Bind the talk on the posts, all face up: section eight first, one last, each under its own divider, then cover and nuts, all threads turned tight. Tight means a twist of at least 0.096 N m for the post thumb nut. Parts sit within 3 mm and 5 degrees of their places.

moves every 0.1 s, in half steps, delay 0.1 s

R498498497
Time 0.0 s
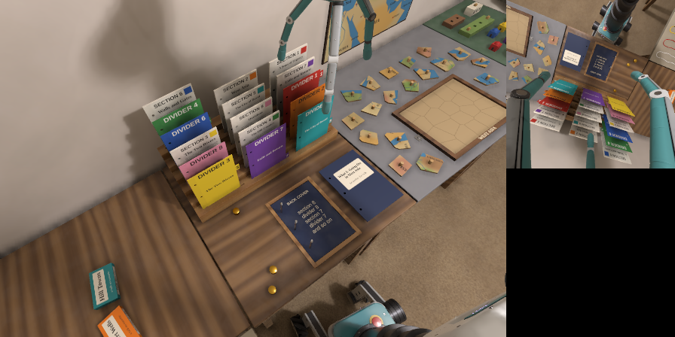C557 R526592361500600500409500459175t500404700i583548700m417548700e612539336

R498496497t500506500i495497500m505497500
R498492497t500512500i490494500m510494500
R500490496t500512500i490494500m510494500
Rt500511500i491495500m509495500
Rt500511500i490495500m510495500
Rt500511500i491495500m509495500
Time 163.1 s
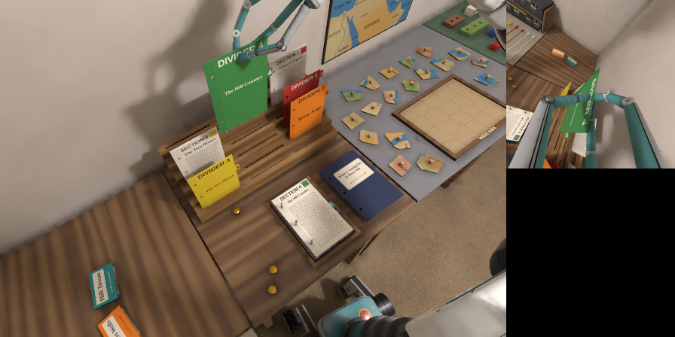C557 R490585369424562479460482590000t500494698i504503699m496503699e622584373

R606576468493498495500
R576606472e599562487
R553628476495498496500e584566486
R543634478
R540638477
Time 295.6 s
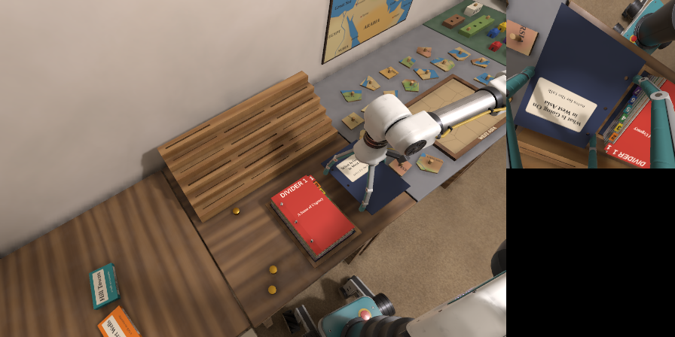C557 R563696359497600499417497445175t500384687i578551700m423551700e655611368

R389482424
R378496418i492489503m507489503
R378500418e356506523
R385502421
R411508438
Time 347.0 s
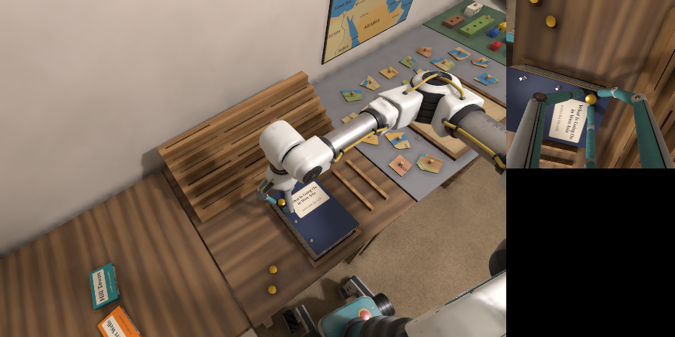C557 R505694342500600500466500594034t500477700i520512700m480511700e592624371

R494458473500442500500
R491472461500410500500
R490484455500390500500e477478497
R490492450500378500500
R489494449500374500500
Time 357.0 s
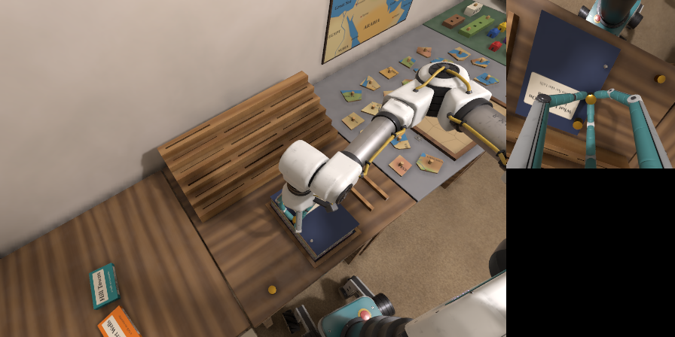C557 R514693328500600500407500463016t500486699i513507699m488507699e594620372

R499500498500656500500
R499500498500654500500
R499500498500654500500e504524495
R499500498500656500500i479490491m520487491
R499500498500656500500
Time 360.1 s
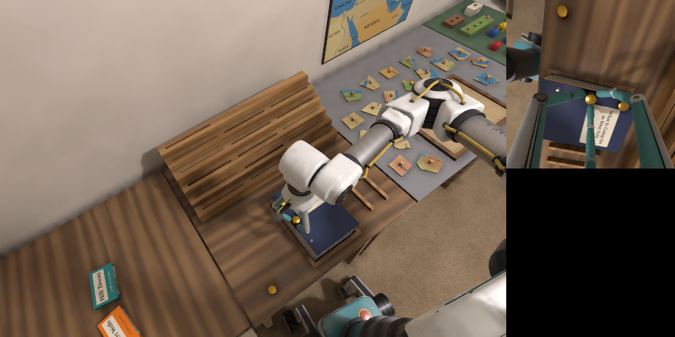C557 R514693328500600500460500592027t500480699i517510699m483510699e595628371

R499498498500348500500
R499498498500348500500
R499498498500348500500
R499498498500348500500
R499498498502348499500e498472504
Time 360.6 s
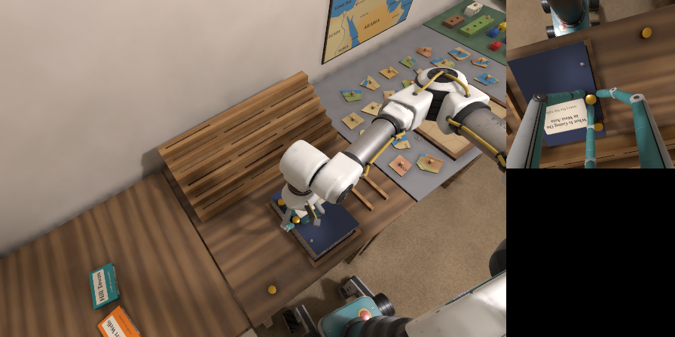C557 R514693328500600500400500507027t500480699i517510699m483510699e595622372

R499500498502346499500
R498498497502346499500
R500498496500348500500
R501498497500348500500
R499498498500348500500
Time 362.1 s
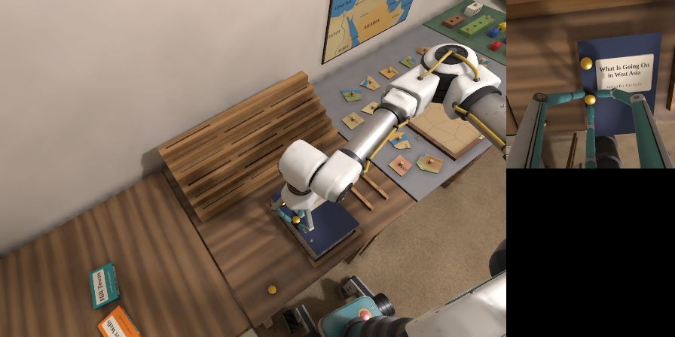C557 R514693328500600500600500507027t500480699i517510699m483510699e593609373

Ri496498500m504498500
R501500497500488500500t500499500i496498500m504498500
Rt500499500i500499500m501500500
Rt500506498i493495497m508496497
Rt500513496i485491494m515491494
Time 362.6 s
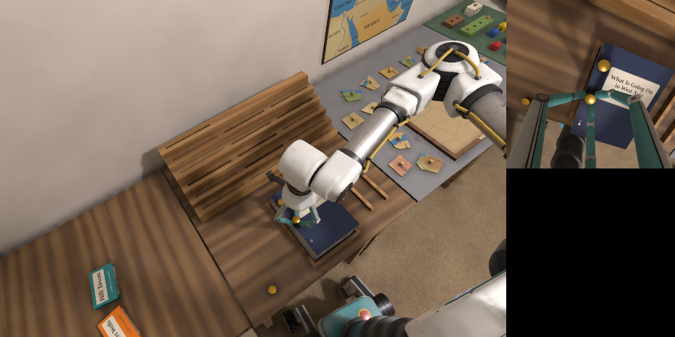C557 R514693328500600500591500541020t500482699i514508700m486508700e593608373

R498498497t500516494i480489491m520488491
R498498497500526500500t500515495
R499498498500574500500i480489492
R499498498501618502500
R499498498502644499500
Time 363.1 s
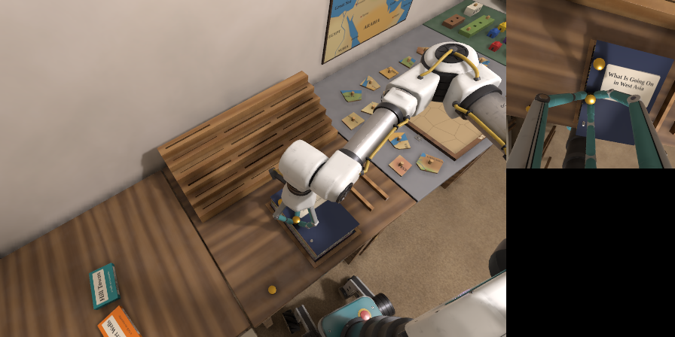C557 R514694328500600499598500520016t500485698i512507699m488507699e593608373

R499498498502652499500e505512501
R499498498500656500500
R499498498500656500500t500512496i484491493m516490493
R499498498500656500500t500513496i482490492m518489492
R499498498500656500500t500514496i480489492m519489492
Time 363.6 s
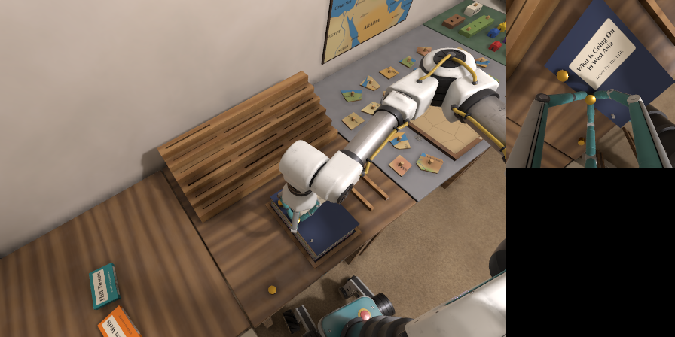C557 R514694327500600500563500422016t500485698i512507699m488507699e593612373

R499498498502656499500t500512496i483491493m516490493
R499498498500656500500t500513496i481490492m518489492e504518500
R499498498500654500500t500514496i480489492m519488492
R500498500500654500500
R499498498500654500500
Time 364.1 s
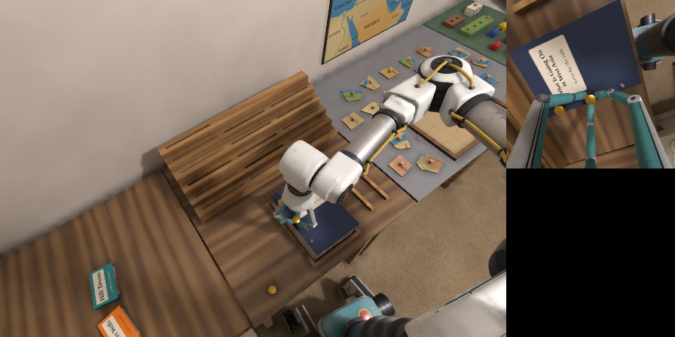C557 R514694328500600500458500409016t500485698i512507699m488508699e594616373

R499498498500656500500
R499498498500656500500
R501498497500656500500e505522497
R499498498500656500500
R501498497500656500500
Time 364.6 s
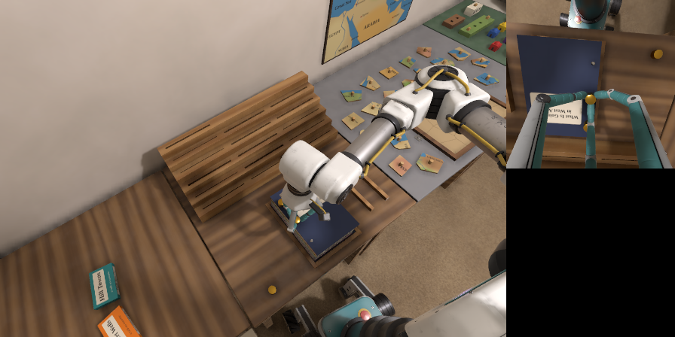C557 R514694328500600500400500498016t500486698i512507699m488508699e594621372

R501498497500656500500
R501498497500656500500
R499498498500654500500e504526495
R499498498500654500500
R499498498500654500500
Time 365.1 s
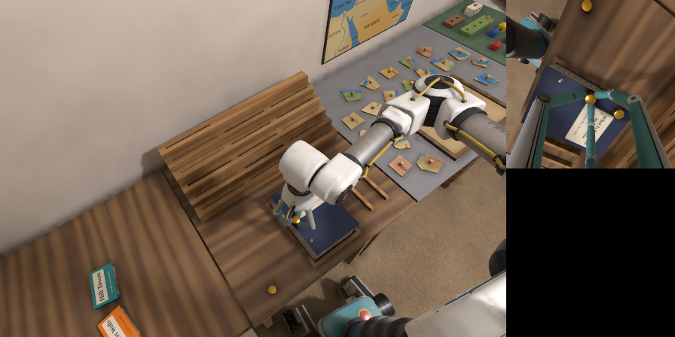C557 R514694328500600500454500589016t500485699i513507699m488508699e595627371

R501498497500652500500
R501498497500646500500
R499498498500618500500t500514495i479490491e503522494
R499498498500574500500
hold
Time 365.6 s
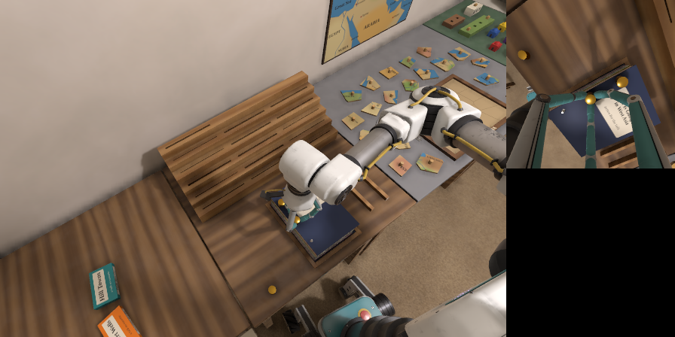C557 R514694328500600500549500587016t500485699i512507699m488507699e595634369

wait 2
Rt500512496i483492493m516491493
Rt500507498i489495496m510495496
Rt500502499i496498499m503498499
Rt500499500i501500500m499500500
Rt500499500m499500500
Rt500499500i501501500m499501500
Rt500498500i502501500m499501500
Ri502501500m499501500
Ri502501500m498501500
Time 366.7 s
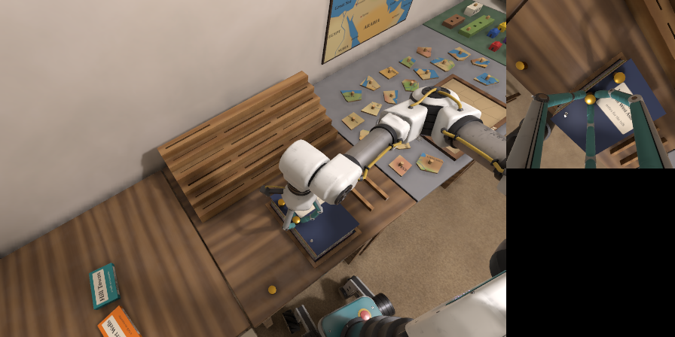C557 R514694328500600500557500582022t500482699i515509699m485509699e595634369

R500498496500492500500i502501500m498501500
R500498496500452500500t500499500m498501500
R498498497502404499500
R499498498502368499500
R499498498500352500500
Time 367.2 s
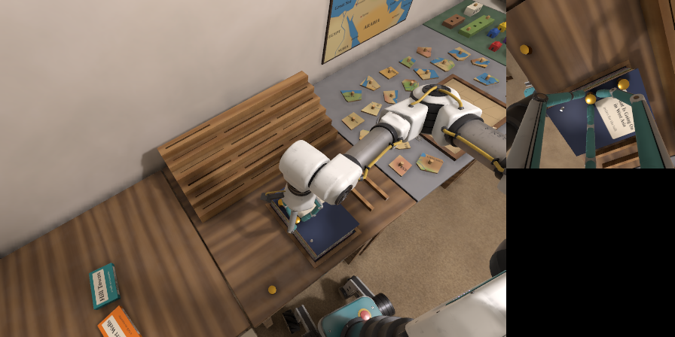C557 R514694328500600500528500596027t500480699i517510699m483510699e595633370

R499498498500348500500e503466510
R499498498500346500500
R499498498500346500500
R499498498500346500500
R499498498500346500500
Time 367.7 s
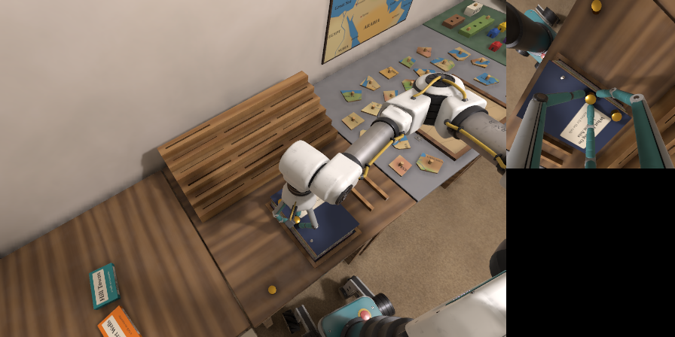C557 R514694328500600500428500569027t500480699i517510699m483510699e595626371

R501498497500346500500
R500498496500346500500
R499498498500348500500e498472504
R499498498502348499500
R499498498502346499500
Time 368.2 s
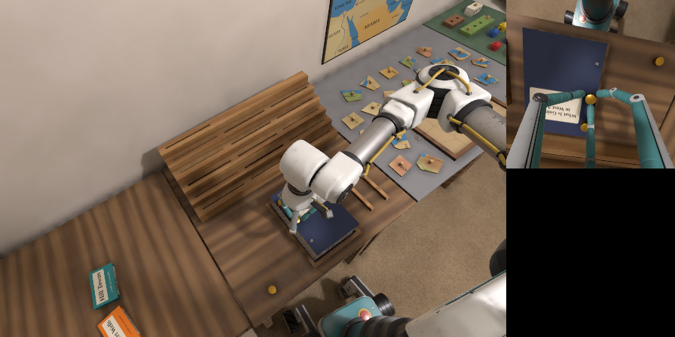C557 R514694328500600500406500467027t500480699i517510699m483510699e595621372

R498498497500346500500
R500498496500346500500
R499498498500346500500e502474503
R499498498500346500500
R499498498502346499500
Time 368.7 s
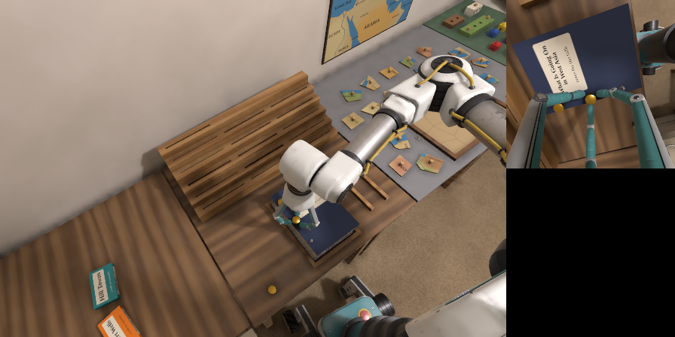C557 R514693328500600500477500403027t500480699i517510699m483510699e594616373

R499498498500346500500
R498498497500346500500
R501498497500346500500
R501498497500346500500
R501498497500348500500e501478502
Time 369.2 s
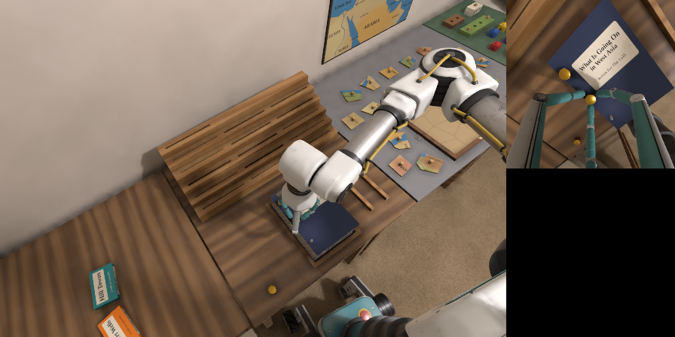C557 R514693328500600500583500444027t500480699i517510699m483510699e593612373

R498498497500348500500
R498498497500354500500t500501500i498499500m502499500
R498498497501394502500t500503500i496498500m504498500
Ri496498500m504498500
R499500498500480500500t500503500i496498500m504498500
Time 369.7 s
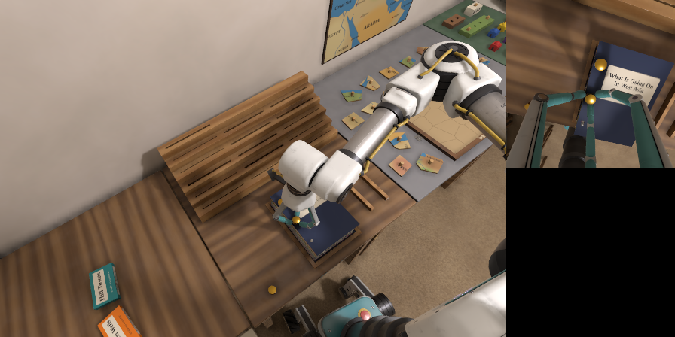C557 R514693327500600500593500537022t500482699i515509699m485509699e593608373

Rt500503501i501500500m504498500
Rt500499501i501500500m499500500
R499498498t500504498i492495497m508496497
Rt500510496i485491495m514492494
R499498498500508500500t500509497i487492495m513492495
R499498498500550500500t500510497i486492495m514492495
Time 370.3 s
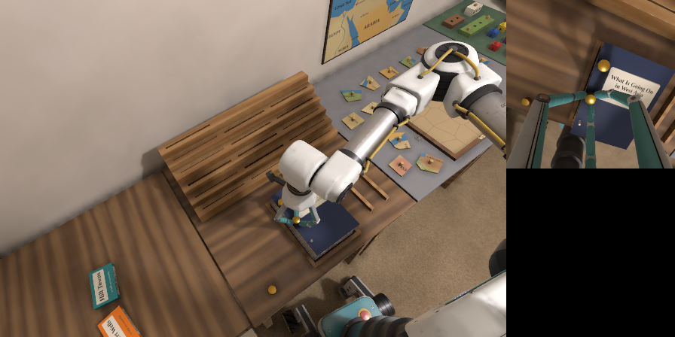C557 R514694328500600500591500541017t500485699i513507699m487507699e593608373

R499500498500596500500
R499500498500634500500i485493494m515491494
R499500498500648500500e504514500
R499500498502654499500t500510496i484492494m515490494
R499500498502656499500t500511496i483491493m517490493
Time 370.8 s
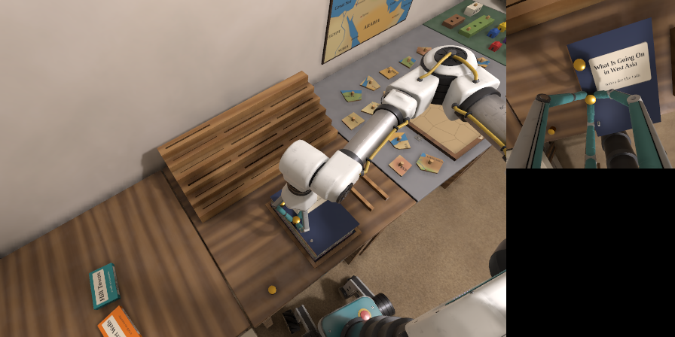C557 R514694328500600499595500467016t500485699i512507699m488507699e593610373

R499500498502656499500t500512496i482490493m518489493
R499498498500656500500t500514496i480489492m520488492
R499498498500656500500m520487491
R499498498500656500500
R499500498500654500500t500513495e503520498
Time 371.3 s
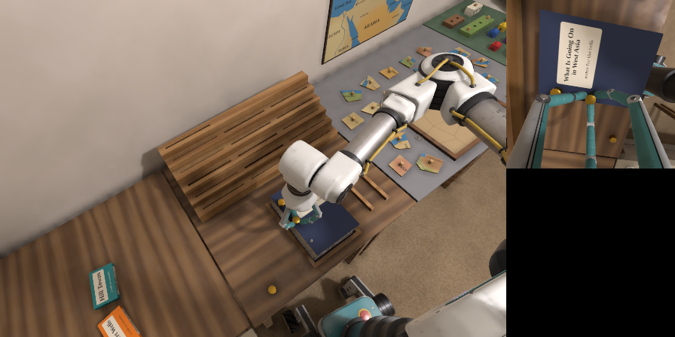C557 R514694328500600500512500401016t500485698i512507699m488507699e594614373

R499500498500654500500
R499500498500656500500
R499498498500656500500
R499498498500656500500
R501500497502656499500e503520498
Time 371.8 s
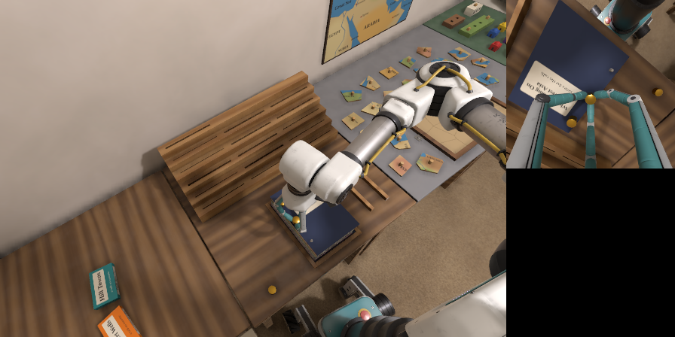C557 R514694328500600500416499445016t500485698i512507699m488507699e594619372

R501498497500656500500
R501498497500654500500
R501500497500654500500
R499500498500656500500
R499500498500656500500t500513496i479490491e504528495
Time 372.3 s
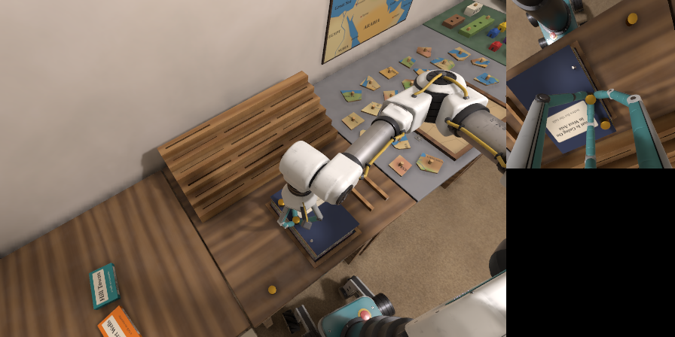C557 R514694328500600500414500551016t500486698i513507699m488507699e595624372

R499498498500656500500
R501498497500656500500
R501500497500654500500
R501500497500648500500
R499500498500636500500e503528494
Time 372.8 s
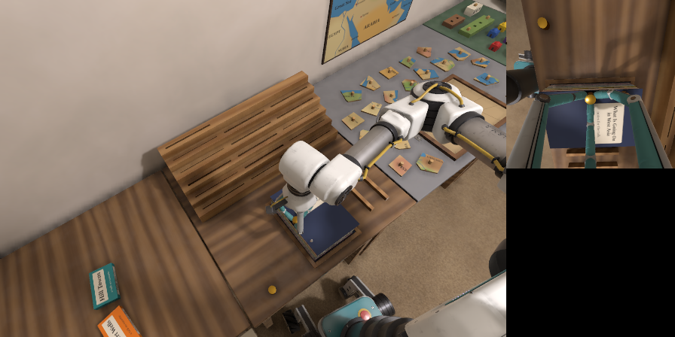C557 R514694328500600500508500600016t500485698i512507699m488507699e595631370

R499498498500596500500
R499498498500552500500
hold
hold
hold
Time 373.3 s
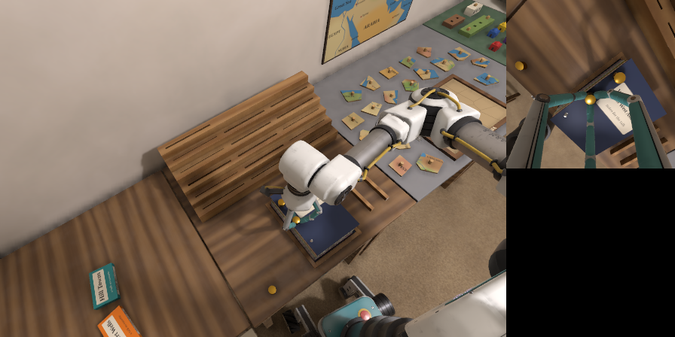C557 R514694328500600500557500582016t500485698i512507699m488506699e595634369

hold
Rt500507498i490495496m510494496
Rt500501500i500500501m500500501
Rt500499500i501500500m499500500
Rt500499500i501501500m499501500
Rt500498499i501501499m499501499
Rt500498500i501501500
Rt500499500
Ri502501500m498501500
R500498496500474500500t500499500i502501500m498502500
R500498496500428500500t500499501i502501501m498502501
R498496497500384500500t500499501
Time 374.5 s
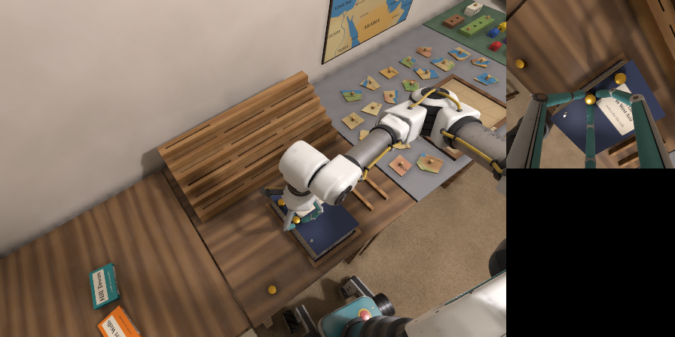C557 R514694328500600500551500586025t500481699i516509699m483509699e595634369

R499496498500358500500
R499498498500348500500i501500500e503464510
R499498498500346500500
R499498498500346500500
R499498498500346500500
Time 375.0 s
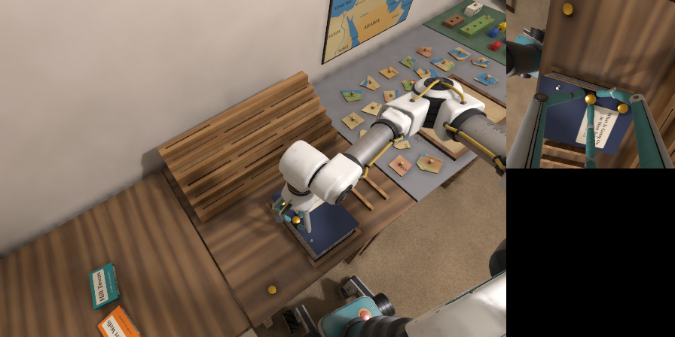C557 R514694328500600500454500589028t500480700i518510700m482510700e595628371

R499498498500346500500
R499498498500346500500
R500498496500346500500e501470506
R501500497500348500500
R499498498500348500500
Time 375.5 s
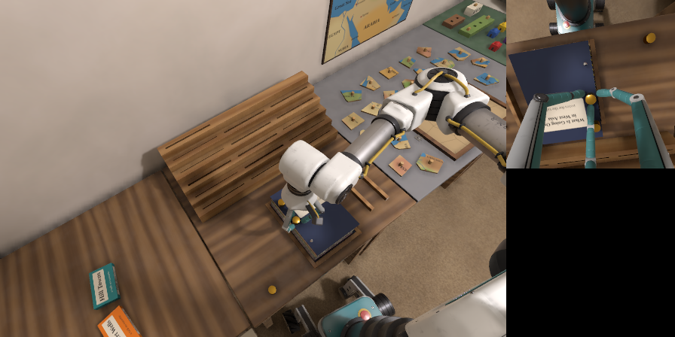C557 R514694328500600500400500499028t500480700i518510700m482510700e595623372

R499500498502346499500
R499498498500346500500
R498498497500346500500
R499498498500346500500e502474503
R499498498500346500500
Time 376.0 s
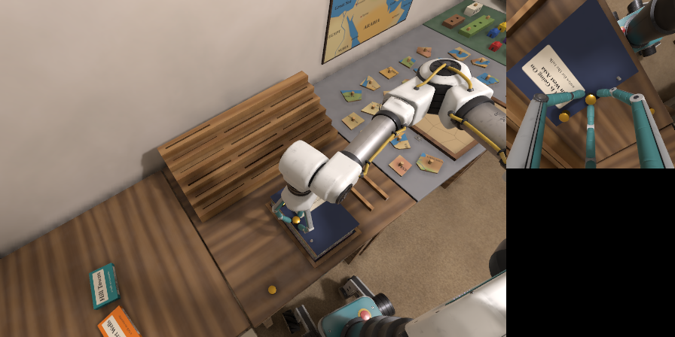C557 R514694328500600500456500410028t500480700i518510700m482510700e594618373

R498498497500346500500
R500498496500346500500
R499498498501346502500
R499498498501346502500
R499498498500346500500e501478502
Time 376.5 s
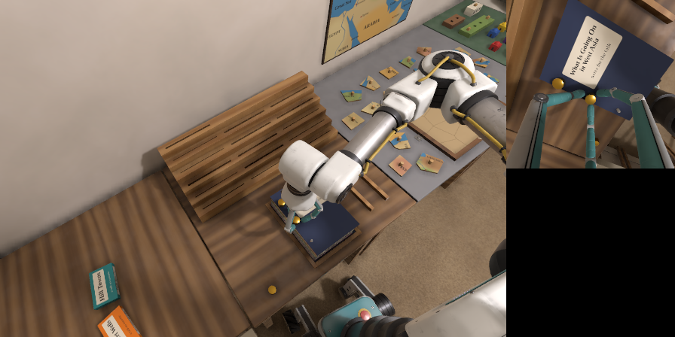C557 R514694328500600500560500420028t500480700i518510700m482510700e593613373

R499498498500346500500
R498498497500346500500
R501498497500346500500
R501498497500372500500t500505500i495497500m504497500
R499498498500420500500
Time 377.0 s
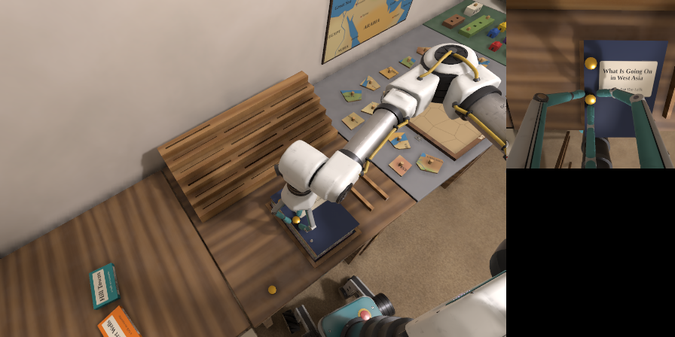C557 R514694328500600500598500518027t500480700i518510700m483510700e593609373

Rt500505500i495497500m505497500
Rt500500499i495497500m505498500
Rt500504499i495497498m505498498
Rt500511497i487493495m512493495
Rt500517494i480489491m519489491
Rt500517494i479488491m521488491
R501498497501526502500i479488490
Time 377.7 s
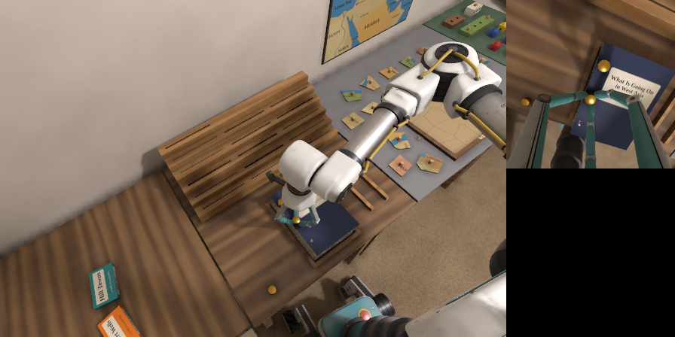C557 R514694328500600500591500541016t500485699i512507700m487507699e593608373

R501500497500574500500e503504501
R501500497500618500500
R499500498500644500500
R499500498502652499500
R501500497500654500500
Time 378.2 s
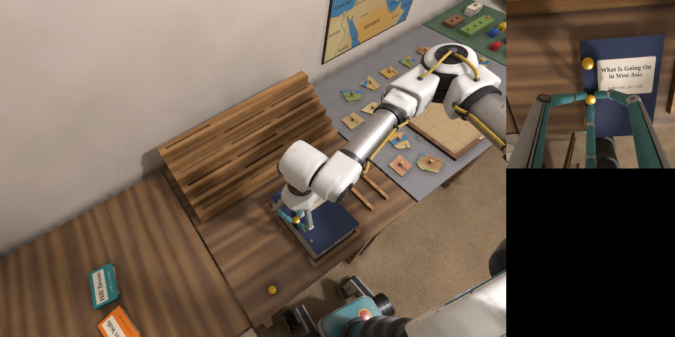C557 R514694328500600500600500499016t500486699i512507699m488508699e593610373

R499500498500654500500
R499500498500656500500
R499500498500656500500e502516499
R499500498500656500500
R499500498500656500500m520486491
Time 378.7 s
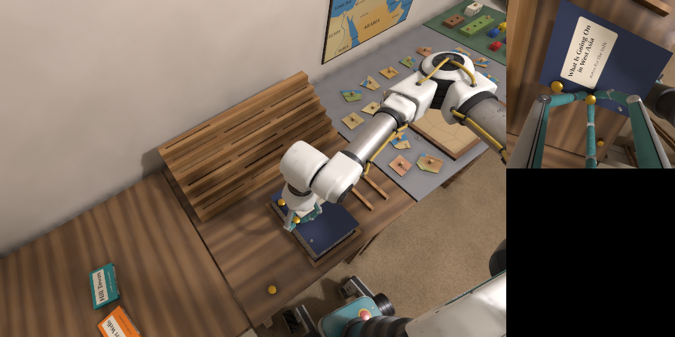C557 R514694328500600500534500406016t500486699i512507699m487508699e594614373

R499500498500656500500
R499500498500656500500
R499500498499654498500
R499500498500654500500
R499500498500656500500e505522497
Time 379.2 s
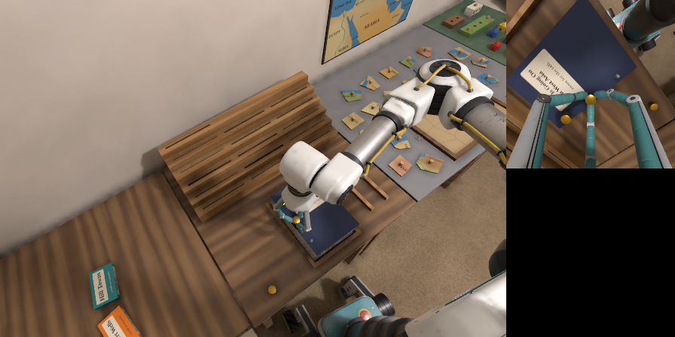C557 R514694328500600500439500421016t500486699i512507699m487507699e594619373

R499500498500656500500
R499500498500656500500
R499500498500656500500
R499500498500656500500
R499500498500656500500e504528495
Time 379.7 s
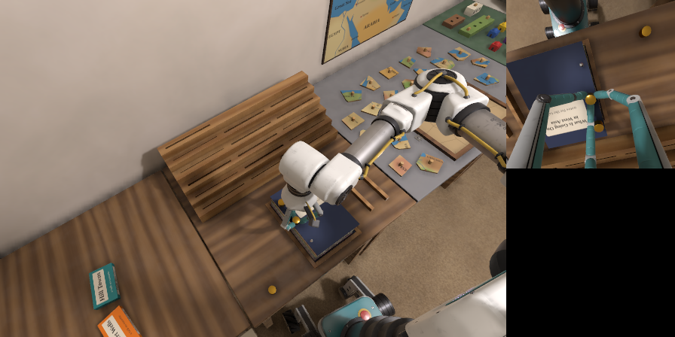C557 R514694328500600500405500531016t500486699i512507699m488507699e595624372

R499500498500654500500
R499500498500654500500
R501500497500654500500
R501500497500652500500
R501500497500646500500e505530493
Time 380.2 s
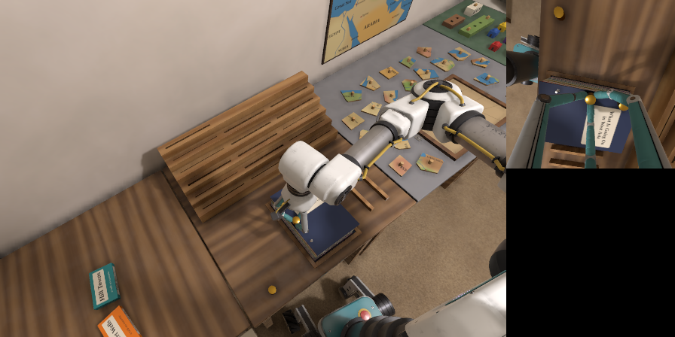C557 R514694328500600500485500599016t500486699i512507699m488507699e595631370

R501500497500618500500
R499500498500574500500
hold
hold
hold
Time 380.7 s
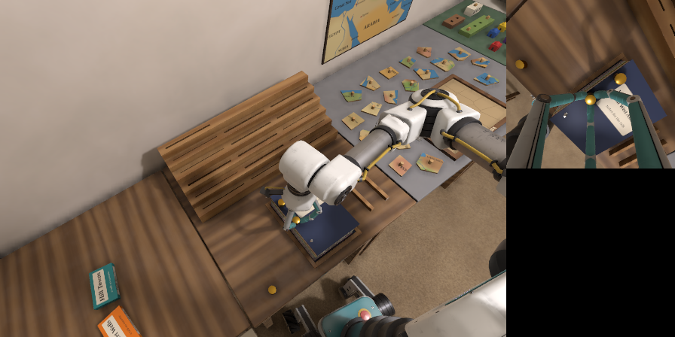C557 R514694328500600500556501583016t500486699i512507699m487507699e595635369

hold
Rt500511496i484491494m515490494
Rt500504499i495497498m505497498
Rt500499500i501500500m499500500
Rt500499500i501501500m499501500
Rt500499500i501501500m499501500
Rt500498500i502501500m498501500
Rt500497500i502501500m498501500
Rm498501500
Rt500499500i502501500
hold
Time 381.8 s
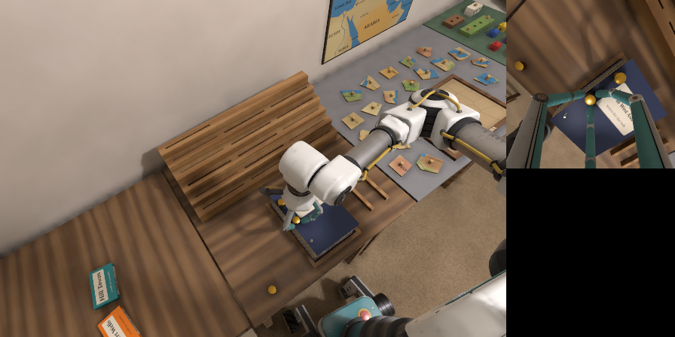C557 R514694328500600500557500582026t500480699i516509699m483509699e595635369

R501498497502492499500
R501496497502452499500
R500496496500406500500m499501500
R498496497500370500500t500499500
R499496498500354500500
R499498498500350500500e503464510
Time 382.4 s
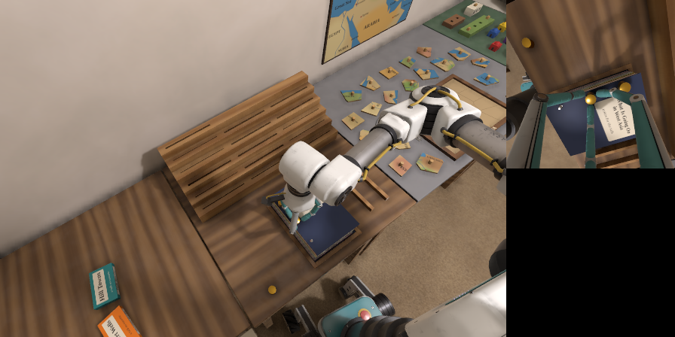C557 R514694328500600500519500598027t500480699i517510699m482510699e595633370

R499498498500350500500
R499498498500350500500
R499498498500348500500
R499498498500348500500
R499498498500348500500
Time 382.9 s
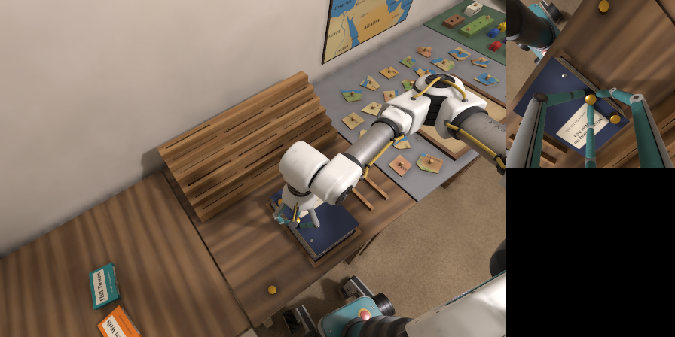C557 R514694328500600500422500563028t500479699i517510699m482510699e595626371

R499498498500350500500
R499498498502350499500e499470505
R499498498502350499500
R500498496502348499500
R498498497500348500500
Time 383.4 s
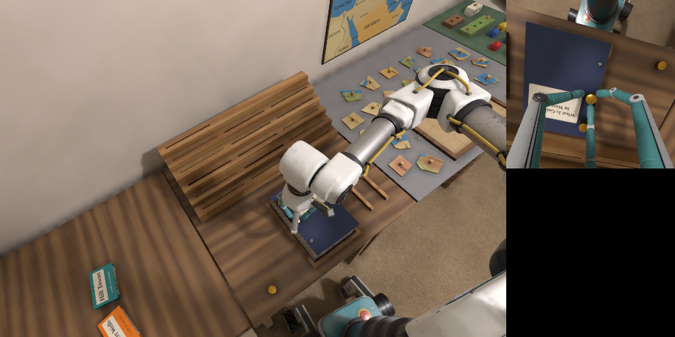C557 R514694328500600500408500461028t500479699i517510699m482510699e594620372

R500500496500356500500t500502500i498499500m502499500
R499500498500396500500t500504500i496498500m504498500
R499498498t500504500i496498500m504498500
Rt500504500i496498500m504498500
Rt500504500i500499500m504497500
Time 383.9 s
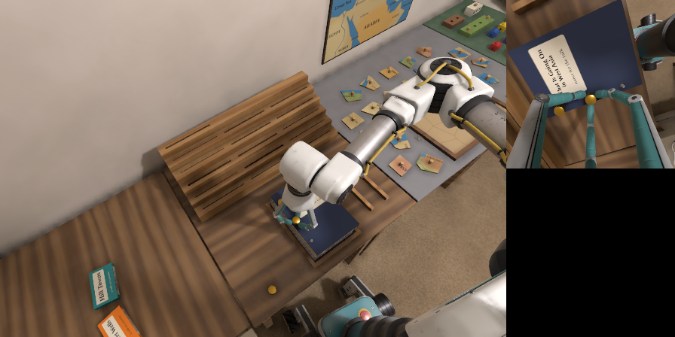C557 R514694328500600500471500404021t500483699i514508700m485509699e594617373

Rt500501500i498498499m502499499
Rt500506498i490494496m509495496
Rt500511496i483490494m515491494
R499498498500508500500i484491494
R499498498500548500500
R499500498500596500500m515493494e502510499
R499500498500634500500m515492494
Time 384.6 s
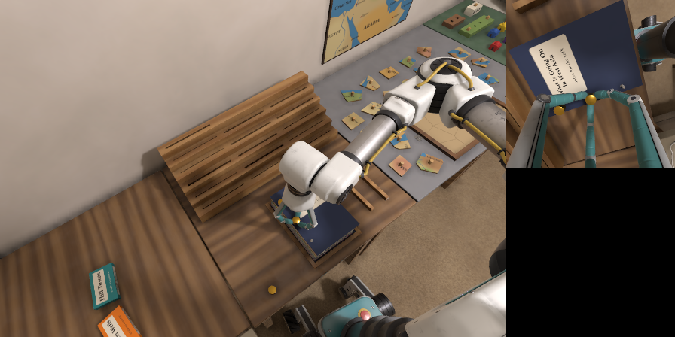C557 R514694328500600500467500406017t500486699i513508699m487507699e594617373

R499500498500650500500i484492494
R501500497500654500500
R501500497500656500500t500511496i482493493m513489494
R499500498500656500500t500512495i480492492m515488493
R499500498500650500500t500514495i478491491m518487492e501524495
